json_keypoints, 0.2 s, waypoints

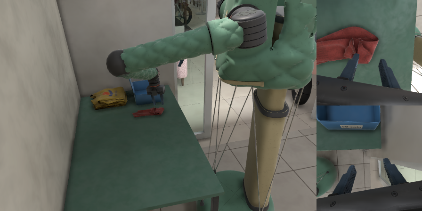R 398 -511 223, 38 -7 -92, 44 -87 24, 60. L 514 -167 80, -12 1 -99, -98 14 12, 44. Base. Camera 303 1301 923, 12 -86 -50, -99 -10 -7
{"right": {"points": [352.7, -503.2, 333.8, 380.2, -476.6, 213.2, 415.4, -546.2, 232.6]}, "left": {"points": [527.7, -168.4, 199.1, 482.2, -162.2, 83.7, 545.1, -171.5, 76.1]}, "base": [0.0, 0.0, 0.000]}

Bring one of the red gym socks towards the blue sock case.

{"right": {"points": [352.7, -503.2, 333.8, 380.2, -476.6, 213.1, 415.5, -546.3, 232.6]}, "left": {"points": [510.9, -166.6, 201.5, 472.9, -161.1, 83.0, 538.6, -171.4, 80.1]}, "base": [0.2, -0.1, 0.000]}
